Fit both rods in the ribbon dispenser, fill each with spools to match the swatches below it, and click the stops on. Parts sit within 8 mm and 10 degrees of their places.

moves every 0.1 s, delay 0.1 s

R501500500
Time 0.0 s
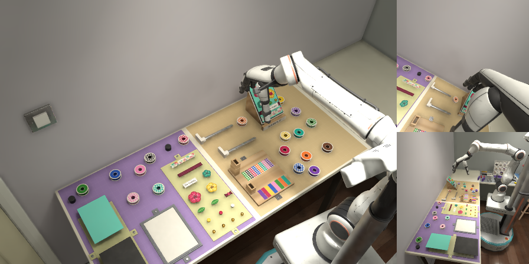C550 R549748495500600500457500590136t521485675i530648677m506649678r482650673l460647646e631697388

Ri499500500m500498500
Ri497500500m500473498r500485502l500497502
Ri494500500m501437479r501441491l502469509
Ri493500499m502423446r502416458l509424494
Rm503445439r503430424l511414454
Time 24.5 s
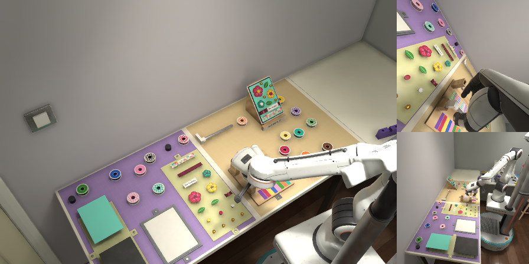C550 R549804455537591519446505584027t520533676i521602678m509562601r486558590l469556580e637697397

Rm500500503l500500503
Rr500500502
R499499501l500500503 B500499500
R497499501 B499497500
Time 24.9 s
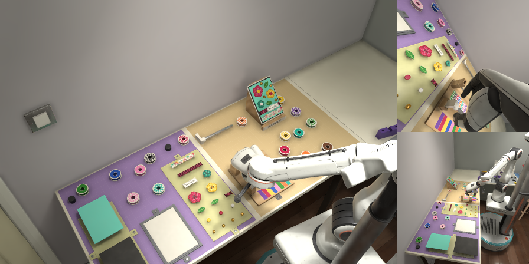C550 R549804455538591519446505584027t521533677i521601678m509561605r486558593l469556583e637697397

R496500500 B498495500
R494500499 B497494500
R492500500 B496492500
R490500500 B495490500
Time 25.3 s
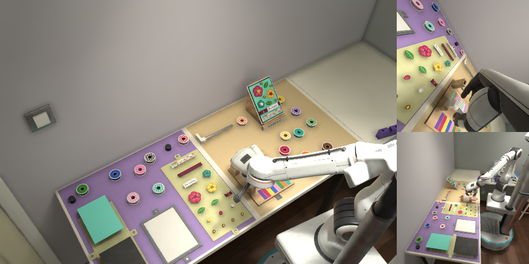C550 R549804455538591519446505584027t521533677i521601678m509561605r486558594l469556585e636697398

R489500500 B495489500
R488500500 B495488500
R486500500 B494487500
R485500500 B494486500
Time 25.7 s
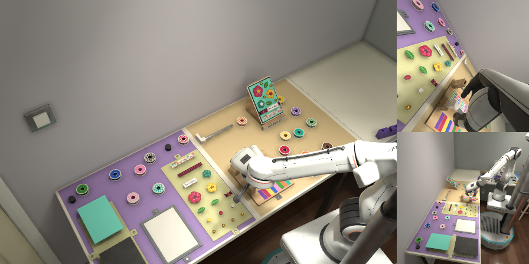C550 R548804455538591519446505584027t521533677i521601678m509561605r486558594l469556585e636696399

R485499499 B494486500
R485500500 B494485500
R485500500 B493485501
R486500500 B493486501
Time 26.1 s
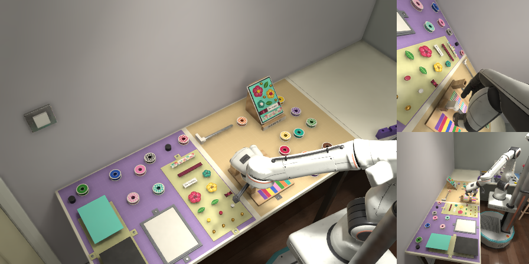C550 R548804455538591519446505584027t521533677i521601678m509561605r486558594l469556585e636696401

R486499499 B494487500
R487499499 B495488500
R489500500 B495488500
R490500500 B495489500
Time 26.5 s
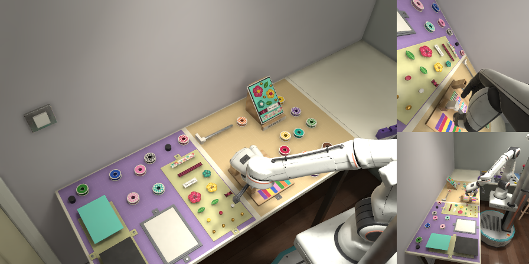C550 R548804455538591519446505584027t521533677i521601678m509561605r486558594l469556585e636696402

R491500500 B496491500
R493499500 B497493500
R495499500 B498494500
R497499500 B498496500
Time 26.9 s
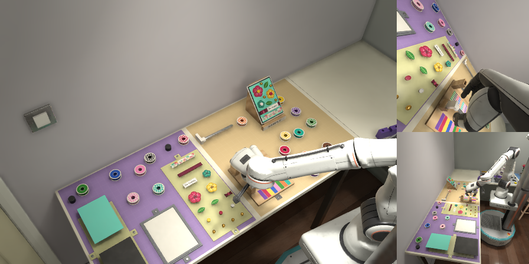C550 R548804455538591519446505584027t521533677i521601678m509561605r486558594l469556585e637696403

hold
R500500500
hold
hold
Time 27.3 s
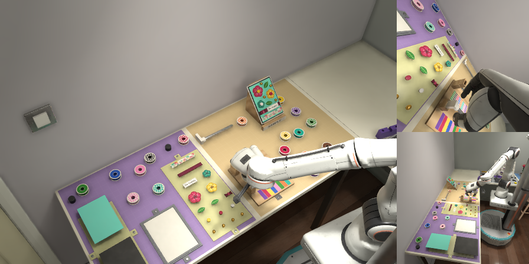C550 R548804455538591519445505584027t521533677i521601678m509561605r486558594l469556585e637696403

hold
R502499501499500503500t501505500i500495500
R503499501497500506500
R504498501496500509500t500505500i500495500
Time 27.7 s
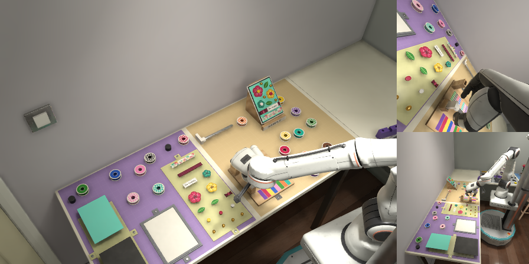C550 R548804455535592518445505584024t521535677i522599678m509561605r486558594l469556585e638696403

R504499502496500510500t500504500i500495500
R504499502495501512500t500504500i500495500
R505499502495501513500t500504500i500495500
R505498502495500512500t500504500i500495500
